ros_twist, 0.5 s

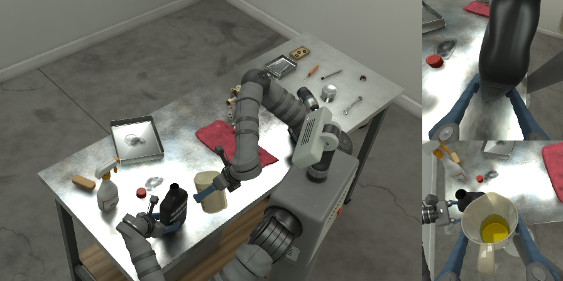R 326 119 226, 49 -5 -87, -22 -97 -7, 96. L 435 200 54, -5 -76 -64, -100 6 0, 53. Camera -200 1141 1599, 33 -63 -70, -84 -53 8

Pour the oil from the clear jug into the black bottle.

right_twist: {linear: {x: 0.015, y: 0.115, z: 0.034}, angular: {x: 0.11, y: 0.36, z: 0.18}}
right_gripper: {position: 0.085}
left_twist: {linear: {x: 0.000, y: 0.000, z: 0.000}, angular: {x: 0.00, y: 0.00, z: 0.00}}
left_gripper: {position: 0.044}
